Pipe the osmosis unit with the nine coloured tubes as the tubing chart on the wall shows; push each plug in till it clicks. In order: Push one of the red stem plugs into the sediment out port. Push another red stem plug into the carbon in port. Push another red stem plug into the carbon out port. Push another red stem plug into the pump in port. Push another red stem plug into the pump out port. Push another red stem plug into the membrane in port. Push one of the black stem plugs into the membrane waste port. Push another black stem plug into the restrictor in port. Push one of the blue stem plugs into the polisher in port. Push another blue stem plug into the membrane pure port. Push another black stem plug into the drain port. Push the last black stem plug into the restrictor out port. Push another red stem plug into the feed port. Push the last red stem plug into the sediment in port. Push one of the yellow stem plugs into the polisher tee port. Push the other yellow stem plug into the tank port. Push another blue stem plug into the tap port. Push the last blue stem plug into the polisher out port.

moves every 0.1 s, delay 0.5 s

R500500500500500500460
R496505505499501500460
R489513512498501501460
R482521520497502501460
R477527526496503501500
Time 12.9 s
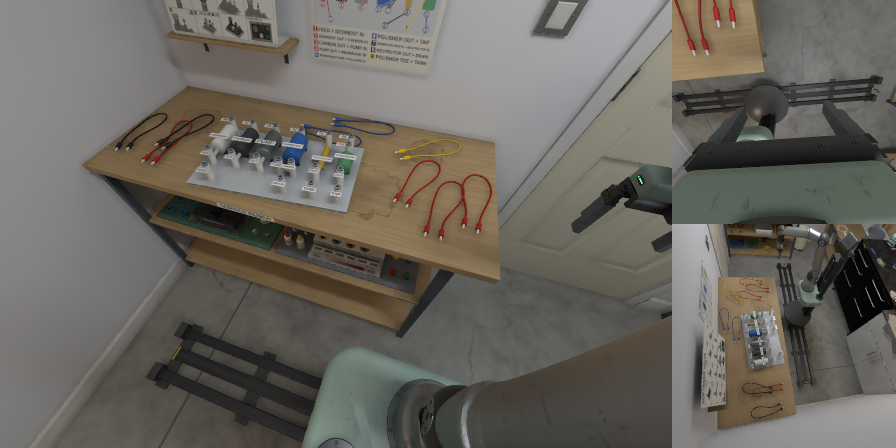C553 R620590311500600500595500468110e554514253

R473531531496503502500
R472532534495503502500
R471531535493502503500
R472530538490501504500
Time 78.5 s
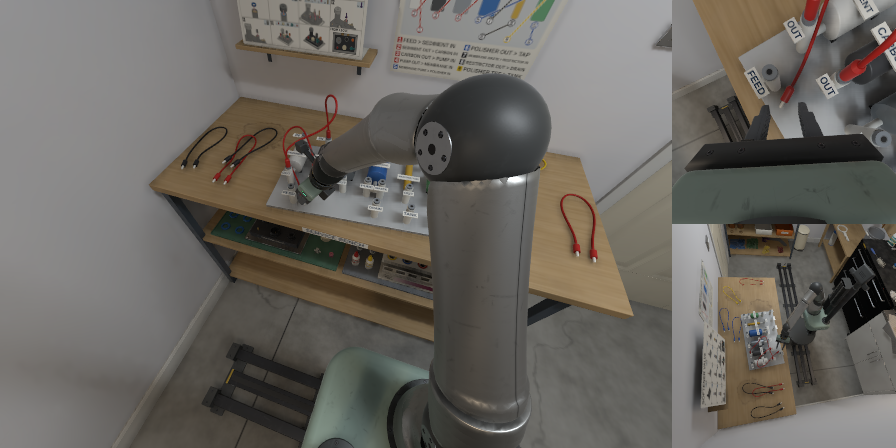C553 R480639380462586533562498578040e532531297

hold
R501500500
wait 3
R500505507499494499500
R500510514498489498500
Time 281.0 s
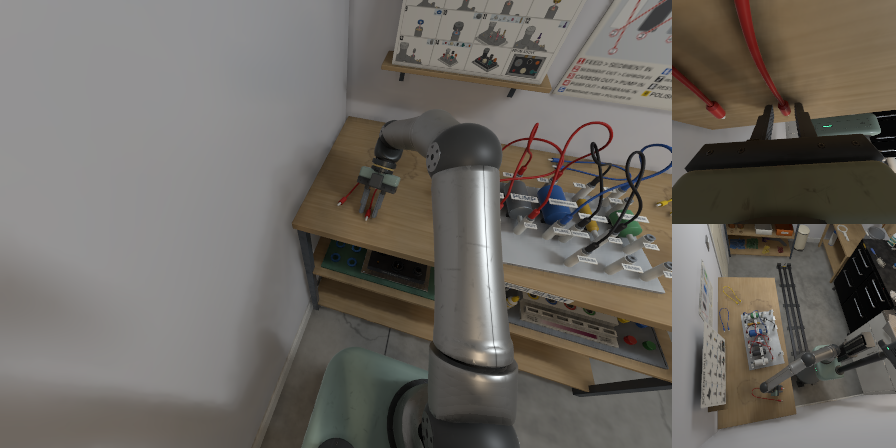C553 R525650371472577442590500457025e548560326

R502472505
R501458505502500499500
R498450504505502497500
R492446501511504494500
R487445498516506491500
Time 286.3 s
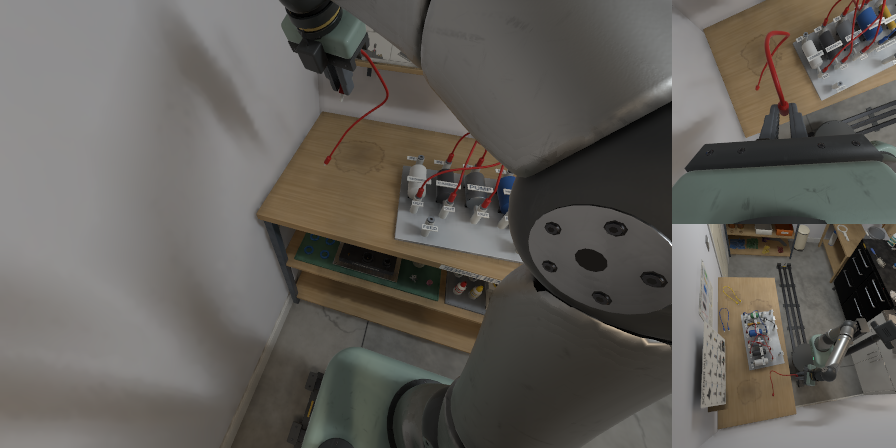C553 R505554367527588540582501443014e535517266

R502494494502502499500
R505488487503505499500
R511491482502508500500
R516498483501511500500
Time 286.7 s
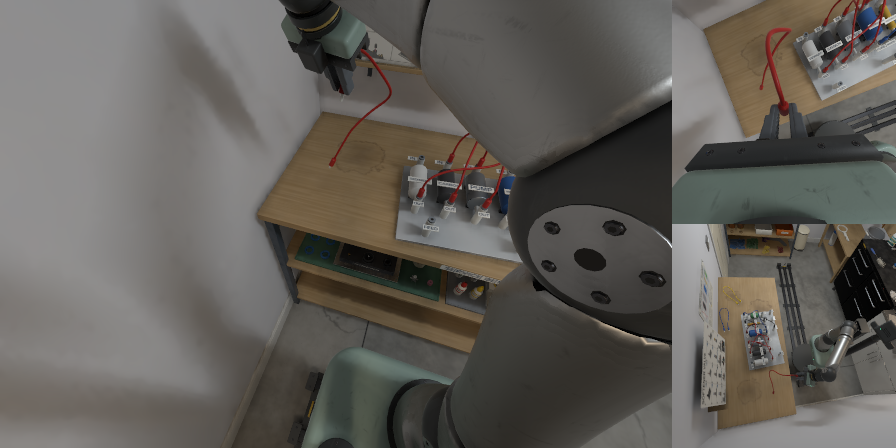C553 R505554367527588540582501443014e534517267

R516501484500511500500
R514502486500509500500
R512503489500508500500
R510503491500507500500
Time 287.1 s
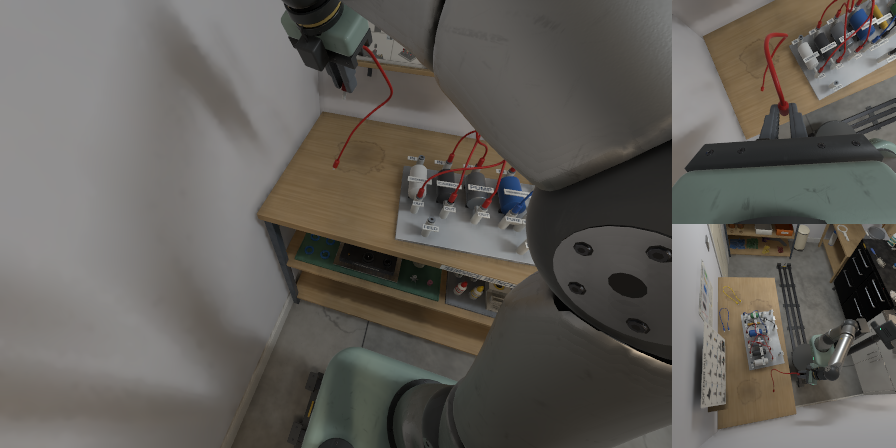C553 R507551363529586541579502439014e535516264

R505502495
hold
R500500500
hold
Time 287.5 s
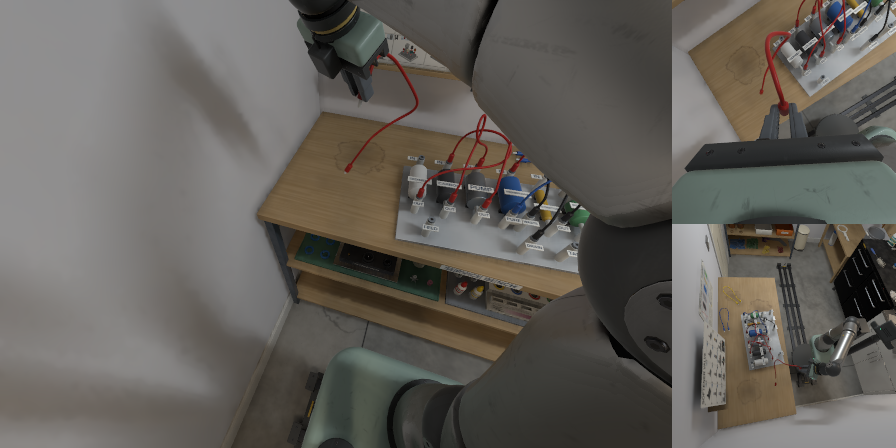C553 R513552357535586536569503427014e538515259

hold
hold
R499499501
hold
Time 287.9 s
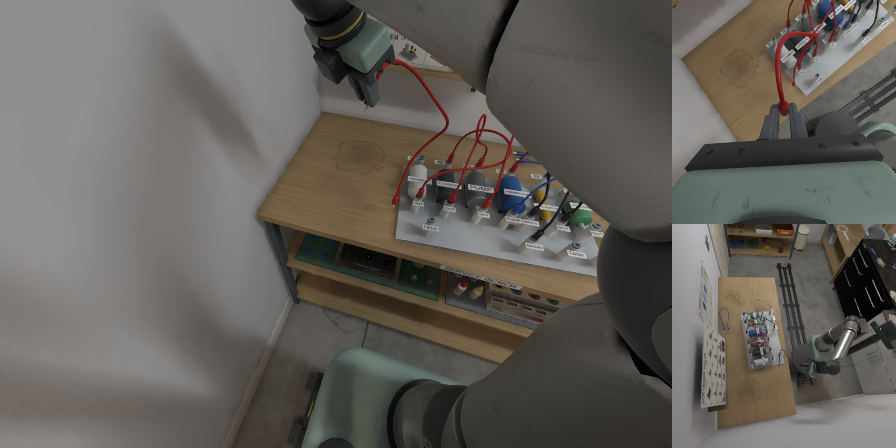C553 R515553355537586534565503424014e539515257

hold
hold
hold
hold
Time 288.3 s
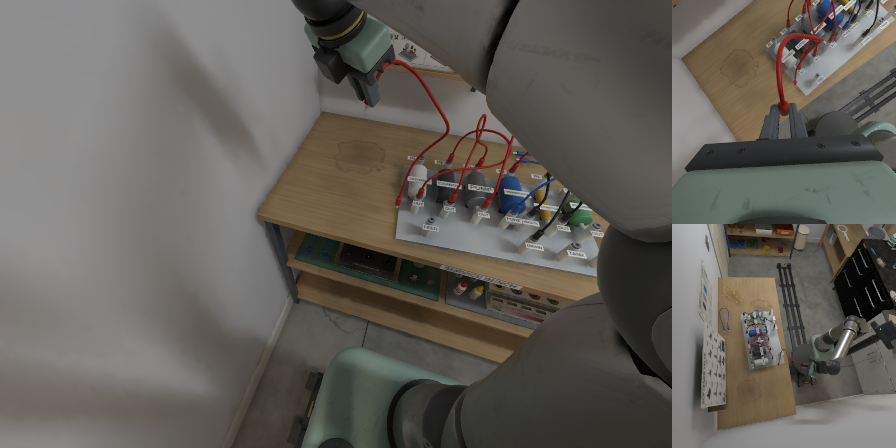C553 R515552355537586534565503424014e539515257

hold
hold
hold
hold
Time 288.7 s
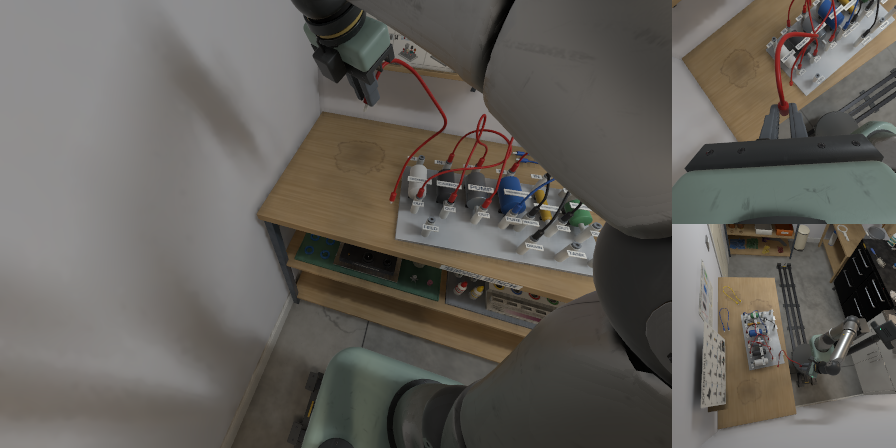C553 R515552355537586534565503424014e539515258

hold
hold
hold
hold
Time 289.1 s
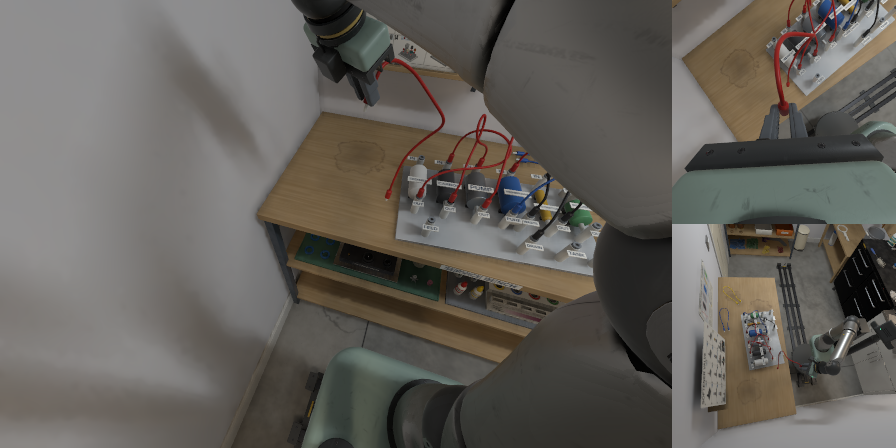C553 R515552355537586534565503424014e539515258

hold
hold
hold
R499514500
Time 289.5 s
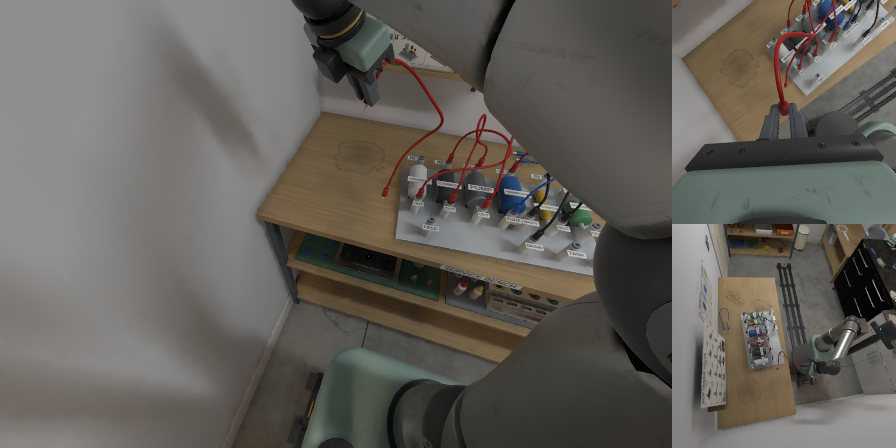C553 R515552355537586534565503424014e539515258

R498529500
R498541501
R498548501
R498552501499500501500
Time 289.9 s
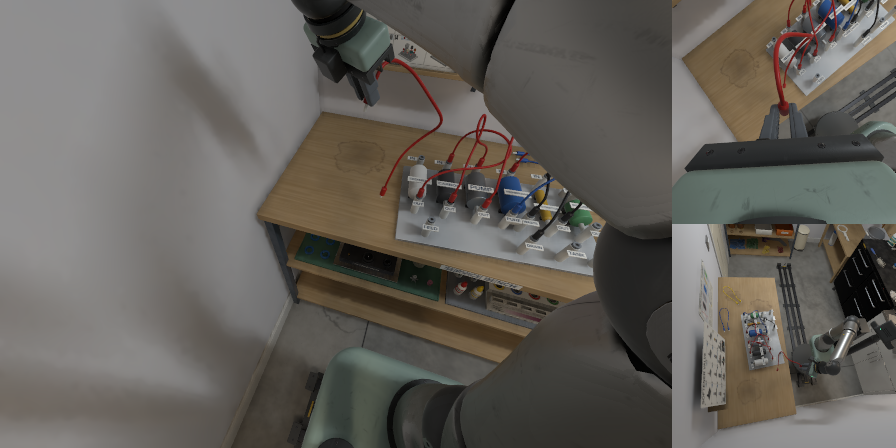C553 R515552355537586534565503424014e539515258

R498553500
R501553500501500500500
R506553499502500498500
R515550499503500496500
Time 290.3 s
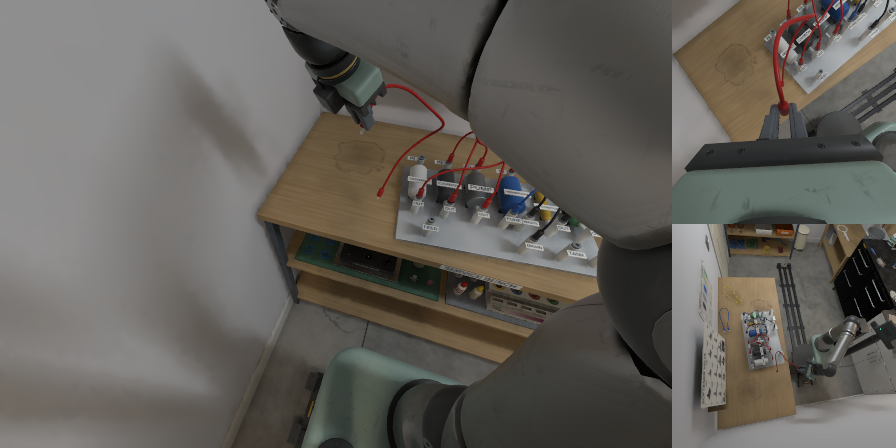C553 R514566355537586535565502424014e539515257

R524545499505500494500
R534537498507500493500
R543529497507500491500
R549519497507500491500
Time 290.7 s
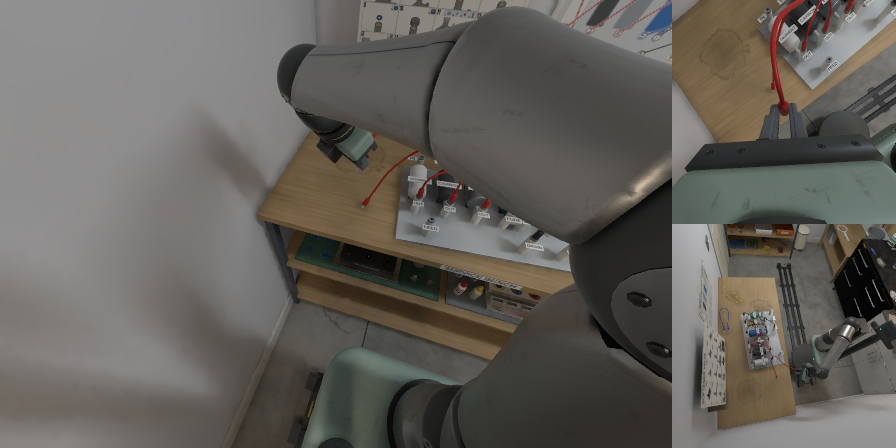C553 R515590356537586535565502424014e538515260

R551512497507500492500
R551508497506500493500
R549506497505500494500
R541508498504500495500
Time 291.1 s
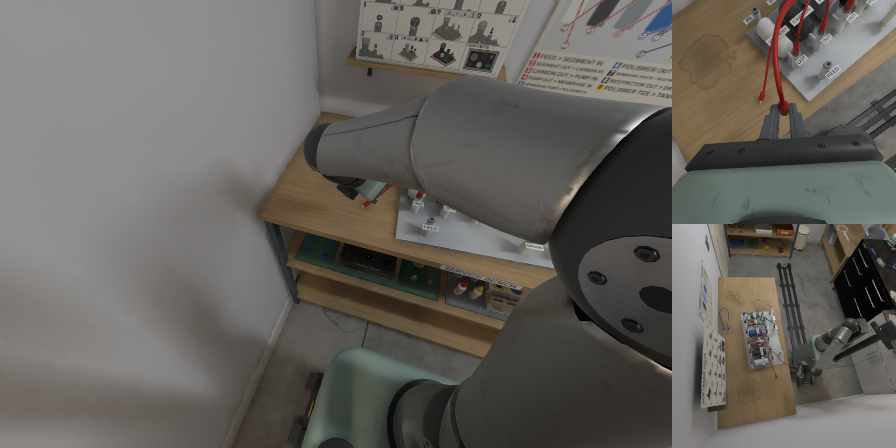C553 R527608355545579541565502424014e537516262

R533511498503500497500
R525513499502500498500
R517512499
R508507499
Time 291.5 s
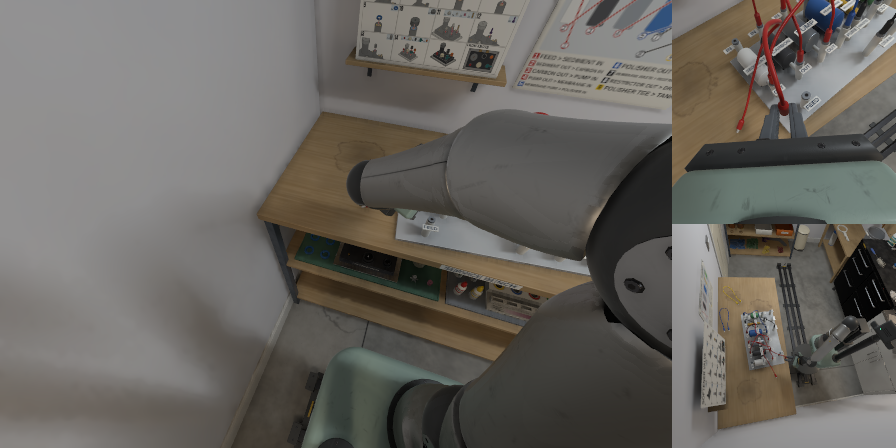C553 R549614354554569548566502425014e540515260

hold
hold
hold
hold
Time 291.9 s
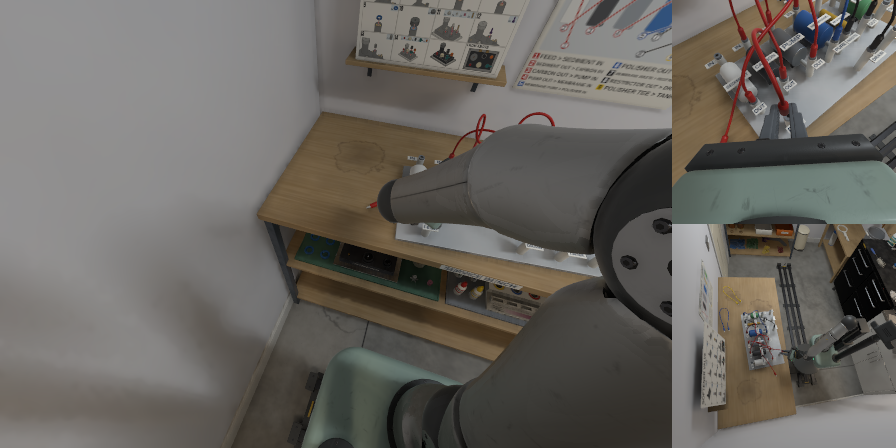C553 R563619353556565551566502425014e541515261

hold
hold
hold
hold
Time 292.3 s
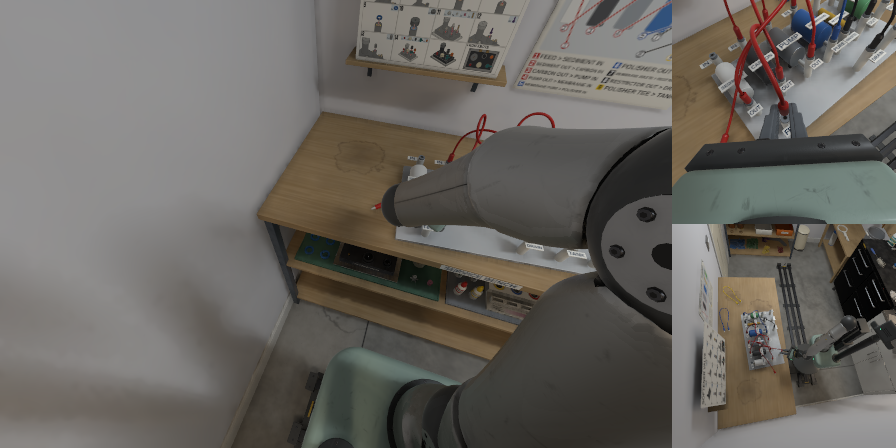C553 R564620353556565551566502425014e541515263

hold
hold
hold
hold
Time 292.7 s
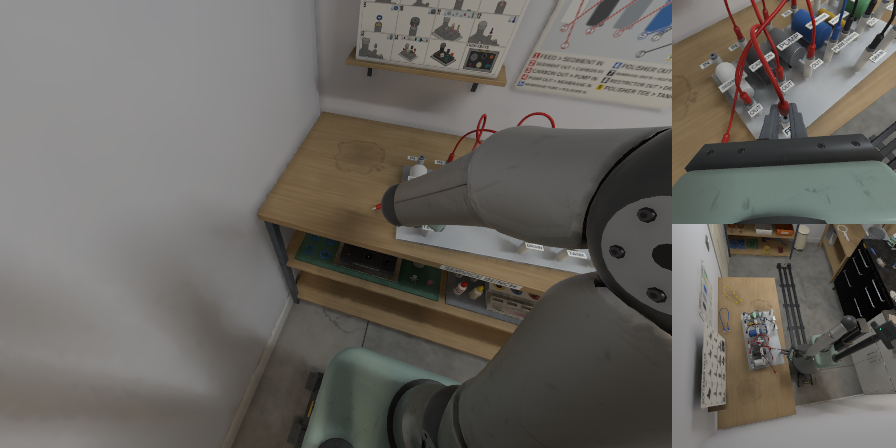C553 R564620353556565551566502425014e541515263

hold
hold
hold
hold
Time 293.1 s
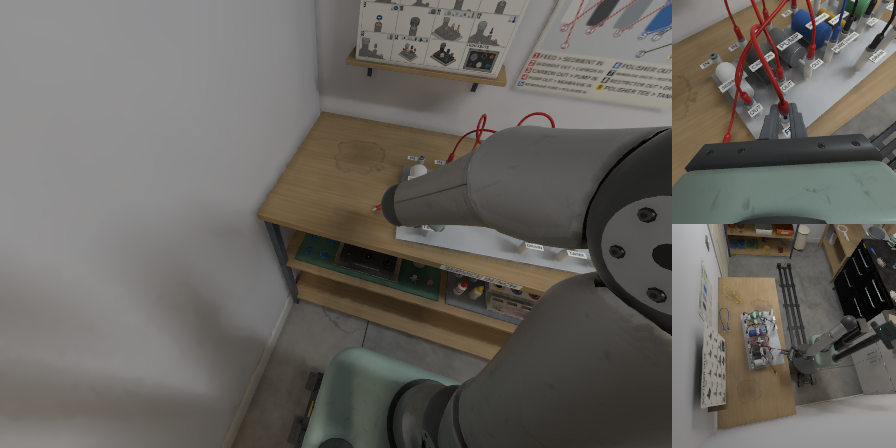C553 R564620353556565551566502425014e541515263

R500502501500500499500
R500503501
R500504501
R501505500500500499500
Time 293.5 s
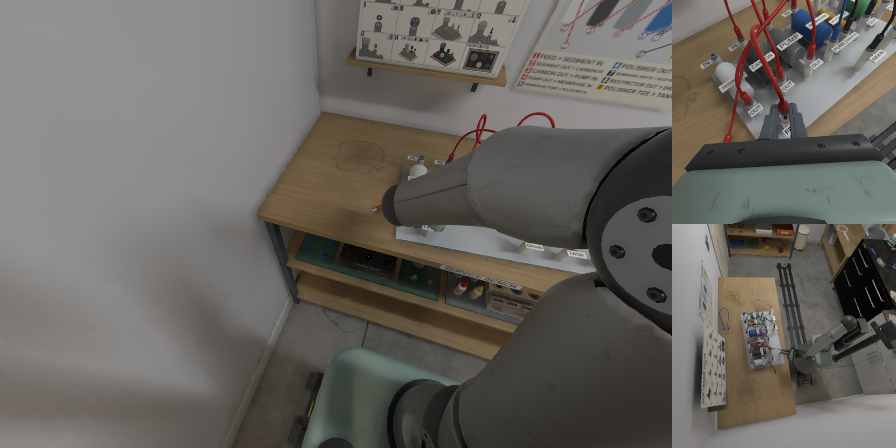C553 R564620353556565551566502425014e541515263

R501505501
R500505501
R500504501500500499500
R500505501
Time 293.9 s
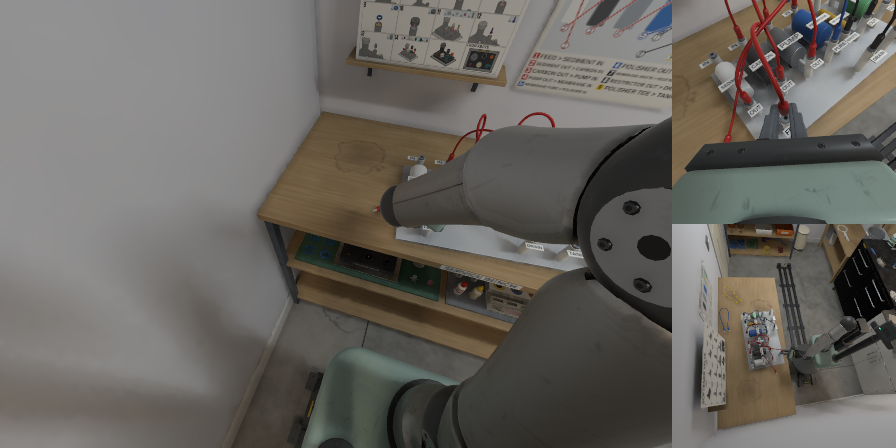C553 R564621353557564551566501425014e541516264

R500505500
R501504500
R501504500
R500506500
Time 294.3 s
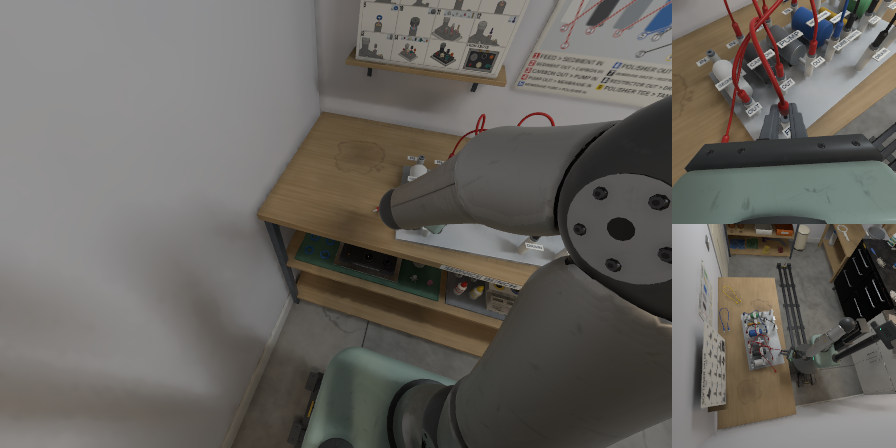C553 R564623354558564551566501425014e540516266

R500506500
R500505500
R500505500
R500506500
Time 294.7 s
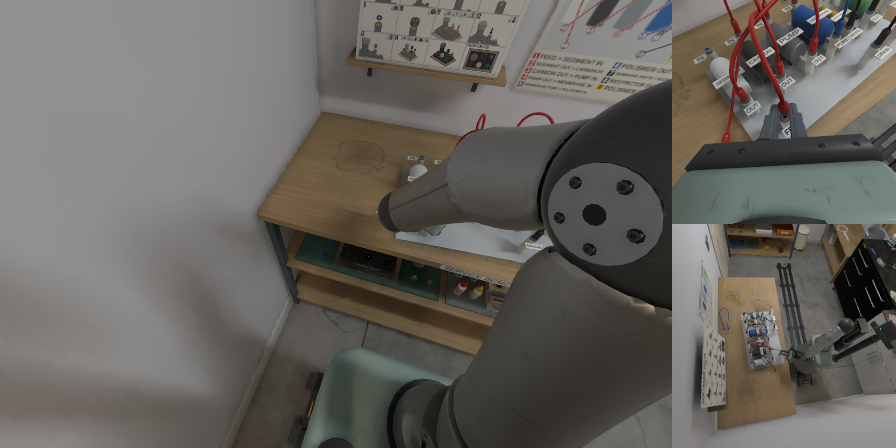C553 R564625354558564551566500425014e539517268

R500506500
R500507501
R500507501
R501509501
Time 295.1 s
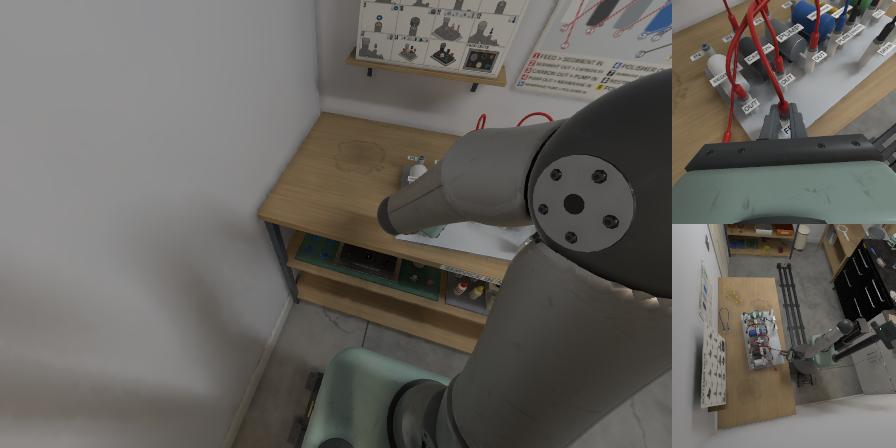C553 R564627354558563551566500425014e539517270

R501510501
R501509501
R500509501
hold
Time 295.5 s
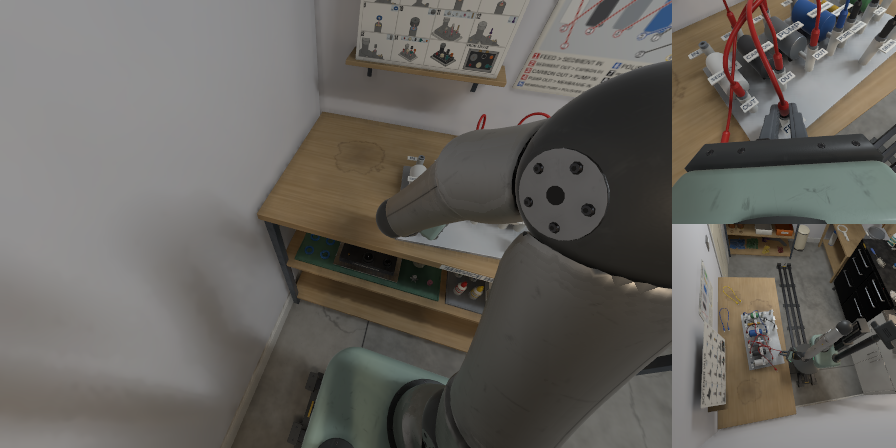C553 R564629354559563551566500425014e538518272

R501508501
R500501501499500501500
hold
hold
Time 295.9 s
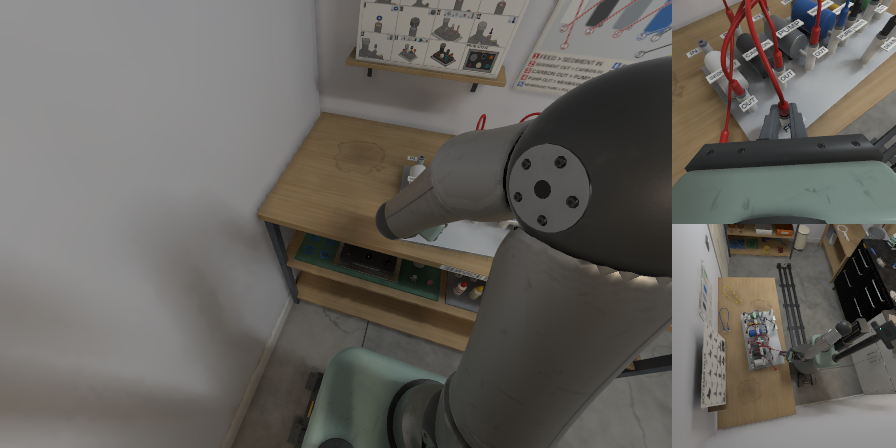C553 R564630354559562551566500425014e538518274

hold
hold
hold
R500500500
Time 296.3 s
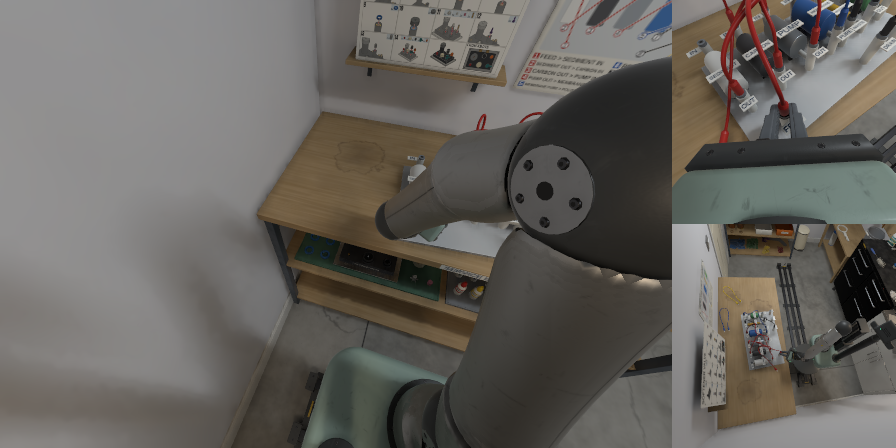C553 R564630354559563551566500425014e538518273

hold
hold
hold
R500500500500500500513
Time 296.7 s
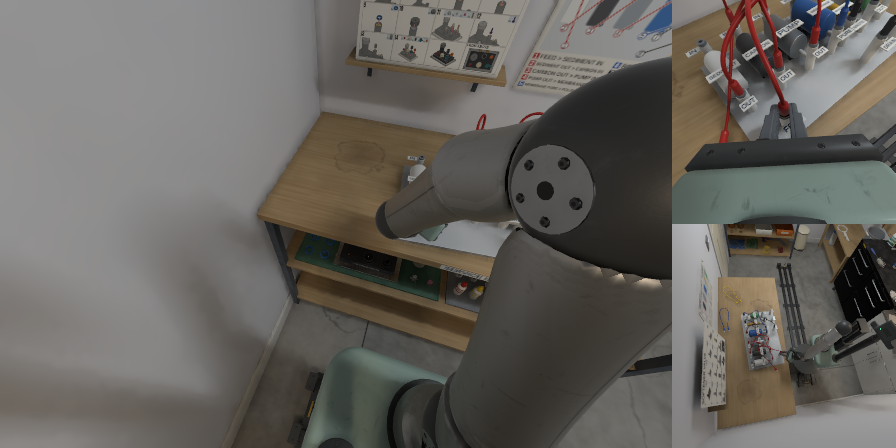C553 R564630354559563551566500424014e538518273

hold
hold
hold
R497497498500500500503
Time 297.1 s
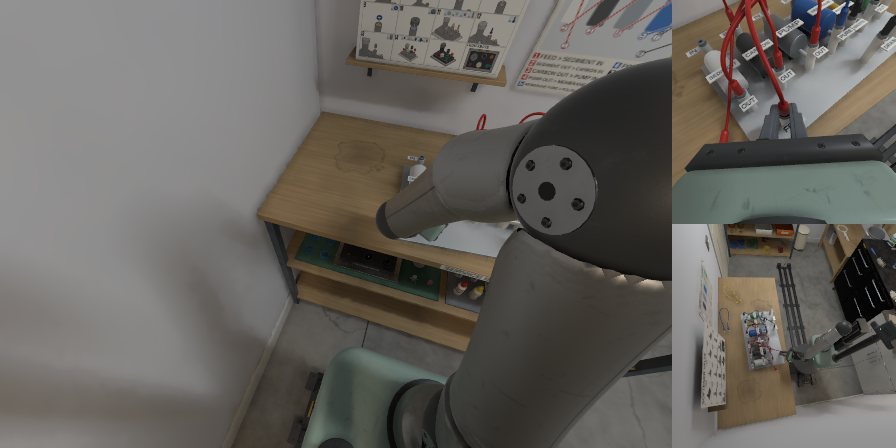C553 R564630354558563551566500425014e538518273

R490488492
R484477487499501501500
R480466483498503502500
R479457484497507504500
R483450489495513506500
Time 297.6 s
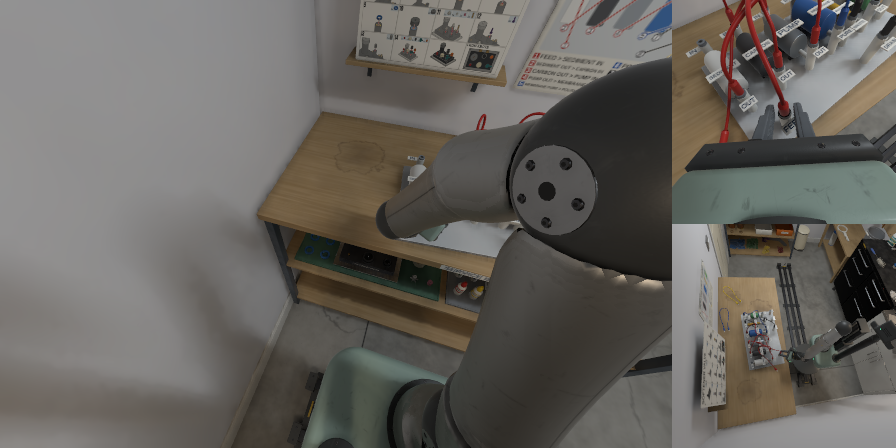C553 R564630354559563551566500425027e538518273

R486446497493517510500
R487446504492519513500
R486453515492517516500
R482468532491512520500
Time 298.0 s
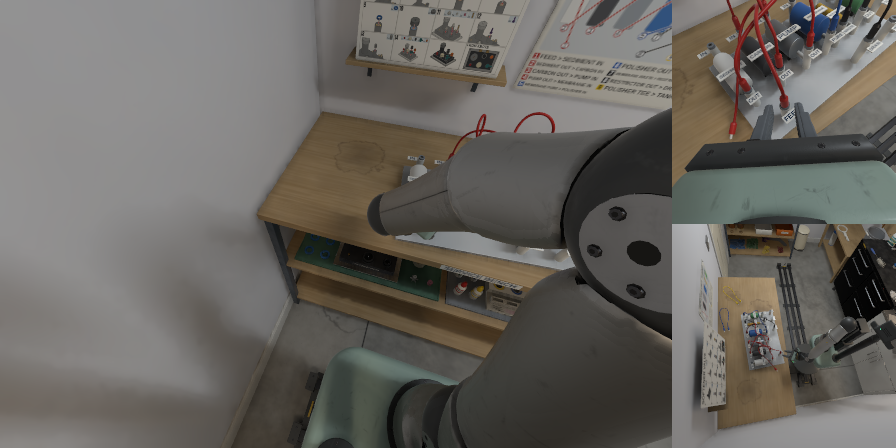C553 R558620349558564549564500423030e540515261

R480485545490506522500
R481504552490500523500
R485521550491497523500
R492537542491498524500
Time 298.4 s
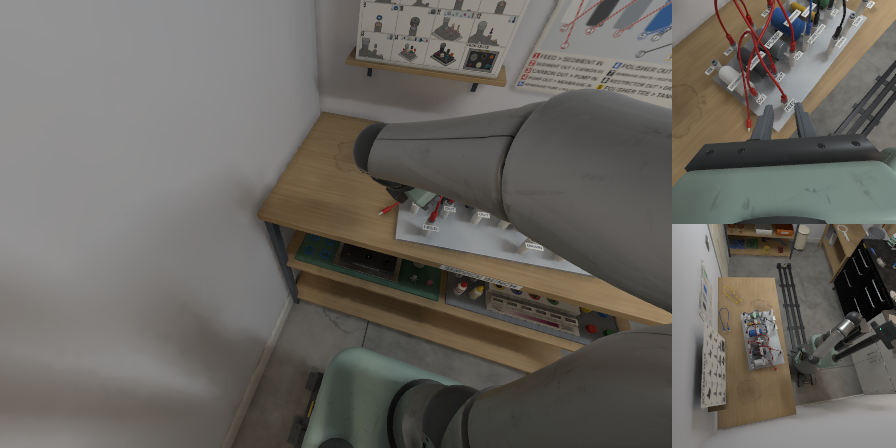C553 R551597346558576529545500411030e543514252

R498548529491500525500
R505555515492502524500
R508555505493504521500
R507553500494504518500
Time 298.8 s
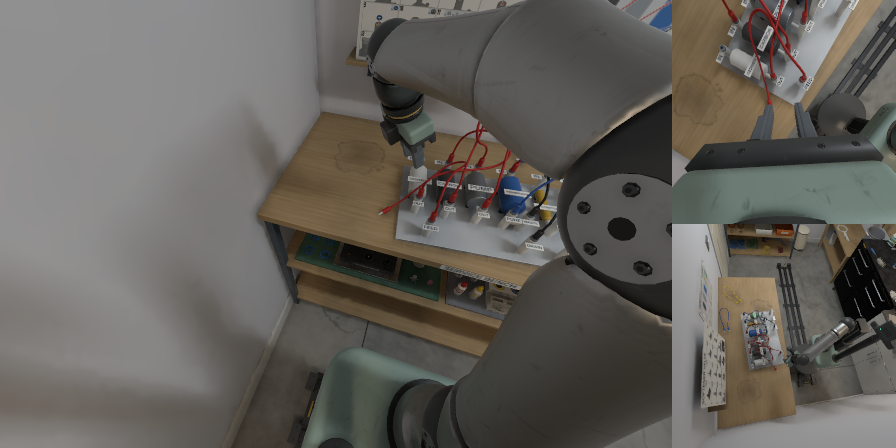C553 R542590364532594511536499407030e540517270

R505548498495503514500
R502541497497502510500
R498533497498501507500
R497525498
